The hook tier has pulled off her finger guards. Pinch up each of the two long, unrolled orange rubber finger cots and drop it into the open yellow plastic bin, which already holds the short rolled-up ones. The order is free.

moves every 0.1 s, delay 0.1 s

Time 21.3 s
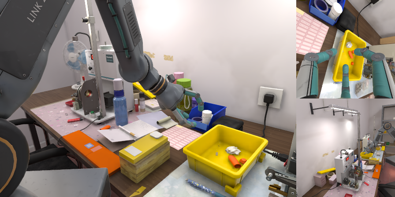C519 R535564397570570515550468420052t500466646i529517646m470517647e473452352

R445499530501493499500
R444501530501493499500
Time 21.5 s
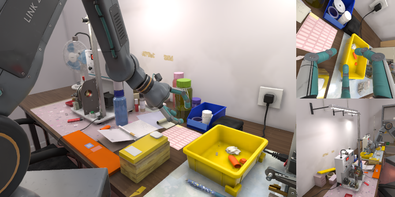C519 R523563404569569519554467423053t500465647i530517647m470517647e464452356

R443502530501492499500
R442504530501492500500
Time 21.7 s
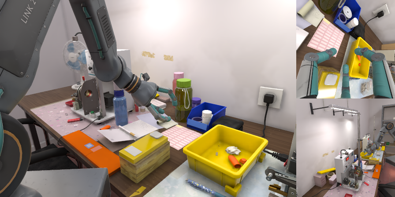C519 R513564410569568523557467425053t500465647i530517647m470518647e458452358

R441505529501492500500
R441506529501493500500
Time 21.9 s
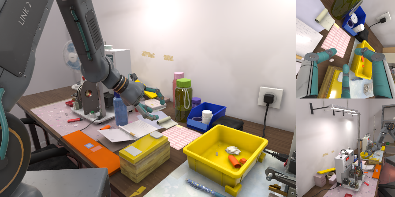C519 R502564416568568527561467428053t500465647i530517647m470518647e452454361

R441507529501492500500
R441509528501492500500
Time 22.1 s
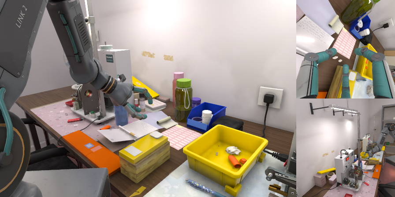C519 R491566421567568530564467430053t500465647i530517647m470518647e446456363

R442511528501492500500
R442513528501492500500
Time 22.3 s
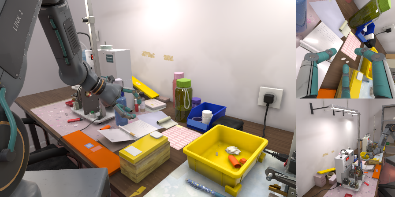C519 R480567427566567534567467434053t500465647i530517647m470518647e440458366

R444516529501492500500
R446520530502492500500
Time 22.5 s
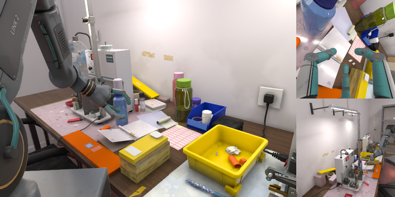C519 R472569431565567536569467436053t500465647i530517647m470518647e437460367

R450526531502492499500
R457532531502492499500
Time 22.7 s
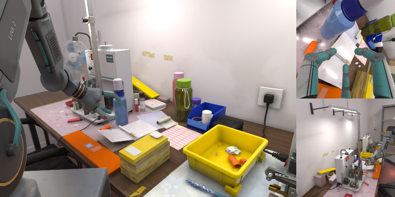C519 R460574438563566541573468440053t500465647i530517647m470518647e428467373

R469533526502493499500
R482530520502494499500
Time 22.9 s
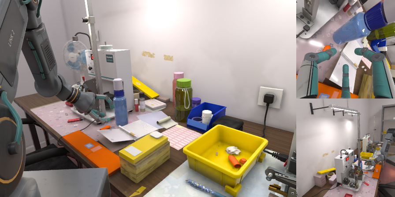C519 R452580444562565544575467443053t500465647i530517647m470518647e423474377

R493519511
hold
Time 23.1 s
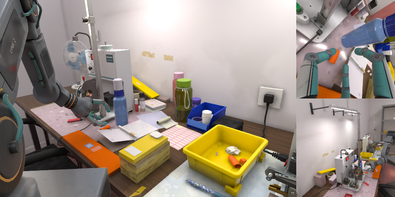C519 R449584447561565546576467445053t500465647i530517647m470518647e422476378

hold
hold
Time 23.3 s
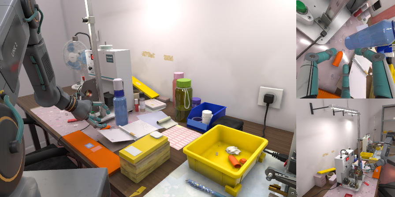C519 R449587448560564547577467445053t500465647i530517647m470518647e422479379

R504508503
R506516505
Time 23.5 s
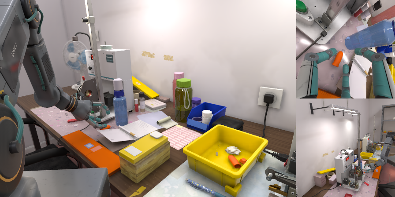C519 R449587448560564547577467446053t500465647i530517647m470518647e422478379

R506520505
R504517503
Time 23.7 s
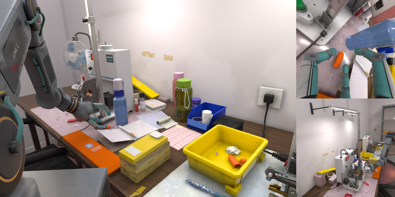C519 R450589449560564547577467446053t500465647i530517647m470518647e422481381

R503511501
hold
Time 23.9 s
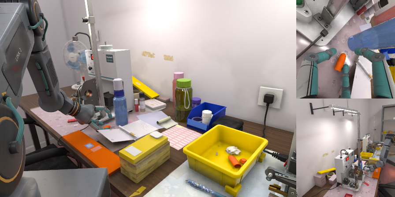C519 R450593450560564547577467446053t500465647i530517647m470518647e422484383

hold
Rm497498501
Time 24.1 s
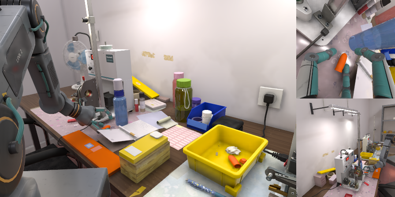C519 R450594450560564547577467446052t500465647i530517647m473518646e423485383

Rm496498501
R501501499t500507500i494497500m502495501
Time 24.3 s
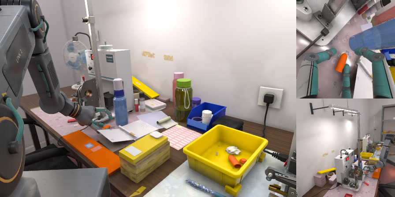C519 R450594450560564547577467446052t500466647i530517647m473519646e423485383

R501503499t500513500i489494500m508492501
R501505500t500513500i489494500m509492500
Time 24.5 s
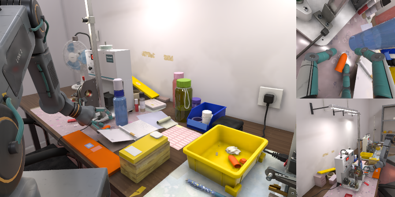C519 R450594450560564547577467446050t500467647i529517647m474518646e423485383

R501505500t500512500i489493500m509492500
Rt500504498i495497498m503495498
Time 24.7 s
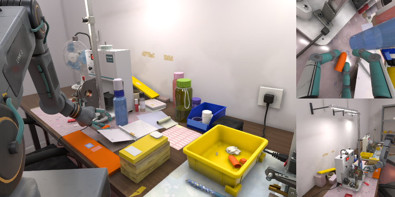C519 R450595450560564547577467446029t500478647i521512647m482513647e422486384

R501503499t500502499i497498498
Rm501495498
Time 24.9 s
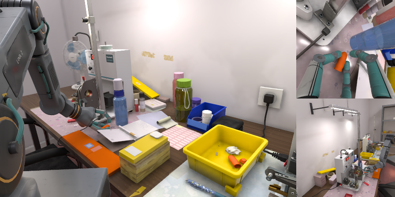C519 R450595450560564548577468446025t500480647i517510647m483513647e422486384

R501502499500499500500
hold
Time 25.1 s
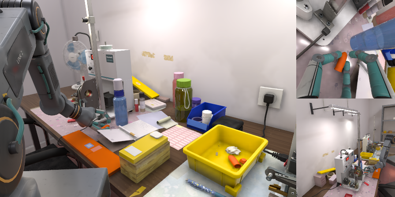C519 R450595450560564548577468445024t500480646i516509645m484513646e422486384

hold
R502500498
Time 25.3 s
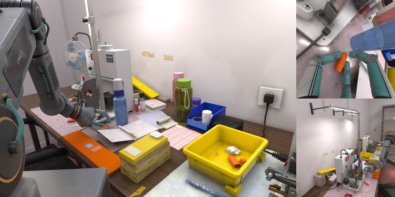C519 R450596450560564548578468446023t500481646i516509645m484513646e422486384

R502496498
R502490498
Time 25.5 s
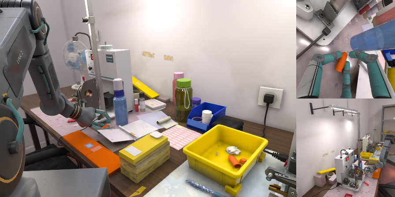C519 R450595450560564548578468446023t500481646i516509645m484513646e422486384

R501480499t500503499i499499500m502496499
R501472499m503498499
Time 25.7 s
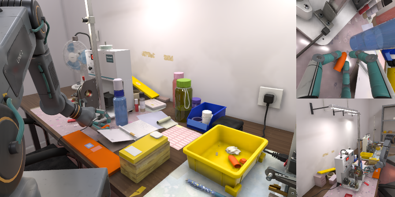C519 R451595450560564548578468446024t500479646i516509645m483511646e423485383

R501470499
R501473499
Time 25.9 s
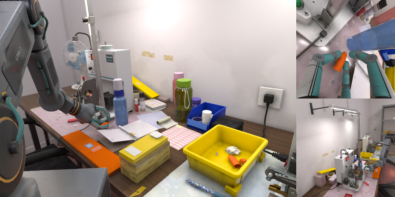C519 R451590450560564548578468446023t500480646i516509645m483511646e423481381

R501482499i499500500m503497499
hold
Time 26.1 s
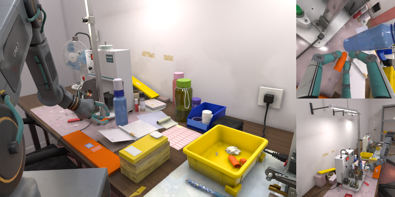C519 R451584450560564548578468446023t500480646i515509645m483512646e424476379

hold
hold
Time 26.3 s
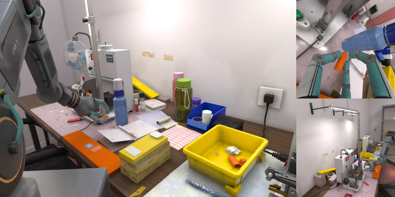C519 R451583450560564548578468446022t500480646i515509645m484512646e424476378

R509492489500502500500
R518485477499503500500
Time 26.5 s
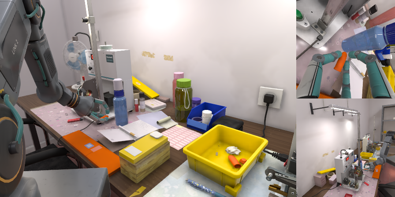C519 R451583450560564548578468446022t500480646i515509645m484512646e424475378

R531479466499504500500
R540478462498505500500
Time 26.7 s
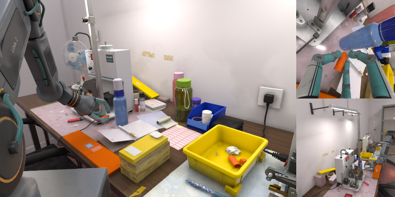C519 R455580445561564546577467445022t500480646i515509645m484512646e427471375

R548479463498506500500
R552481465498506499500
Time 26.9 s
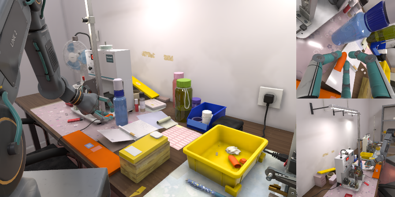C519 R460577440562565545576467443022t500480646i515509645m484512646e429468374

R556483468499506499500
R557485470499506499500
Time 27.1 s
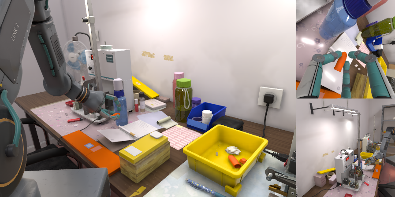C519 R469574433563565542573466441022t500480646i515509645m484512646e435463370

R559486472499506499500
R560488473499506498500
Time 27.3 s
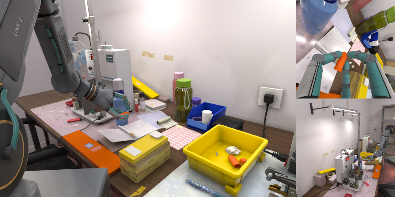C519 R482570427565565538571465438022t500480646i515509645m484512646e444458366

R560489474500506498500
R560491474500507498500
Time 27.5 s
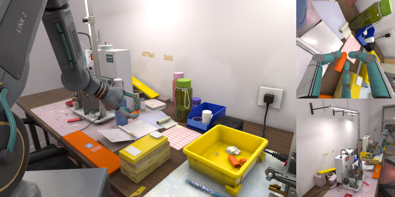C519 R490569423567565536569465437022t500480646i515509645m484512646e447457365

R560492474500506498500
R560493474500506498500
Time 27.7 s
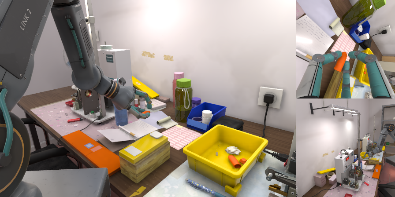C519 R504567417569564533565464433022t500480646i515509645m484512646e457455362

R559494474500506499500
R559496473500506499500
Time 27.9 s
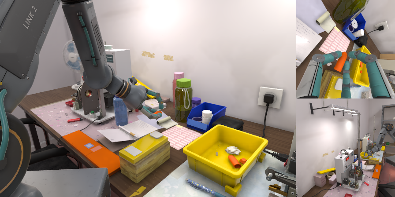C519 R515566413571563531562463431022t500480646i515509645m484512646e463455360

R558497473500506499500
R558497473500506499500
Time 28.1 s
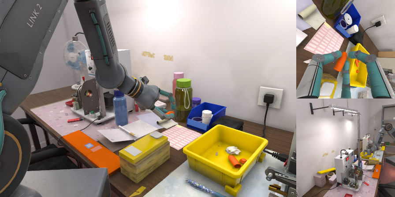C519 R526565408572563528560463429022t500480646i515509645m484512646e470455357

R558498472500505499500
R558500472501505499500
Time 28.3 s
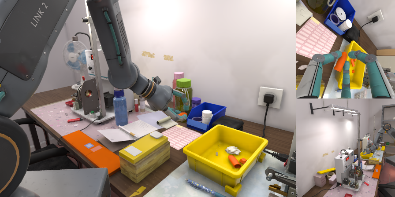C519 R536565403574563525557463427022t500480646i515509645m484512646e476455355

R558503471501505498500
R558507472501504498500
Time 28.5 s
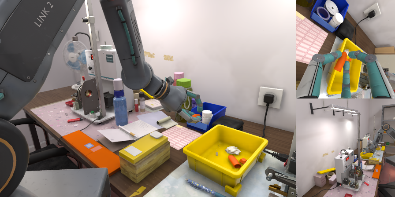C519 R544565399574563524555463426022t500480646i515509645m484512646e479455354

R557513473500504498500
R555521474
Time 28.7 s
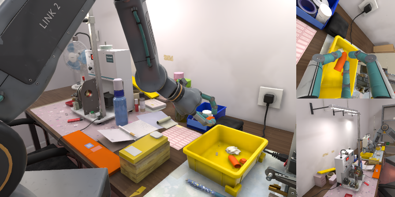C519 R558567393576562522552462423022t500480646i515509645m484512646e489459351

R549531479499502498500
R541539485
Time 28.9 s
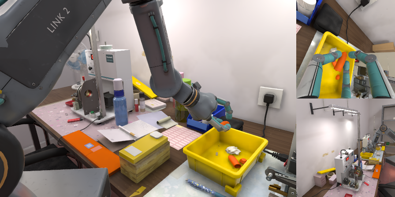C519 R565569390576561520551462423022t500480646i515509645m484512646e493461350

R528539492500500497500
R516533497500500497500
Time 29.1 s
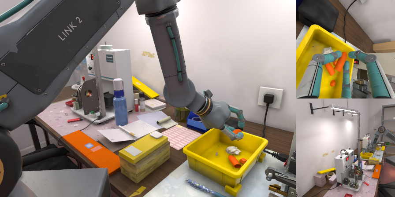C519 R574576387577561519550461423022t500480646i515509645m484512646e500467351

R506520499
hold
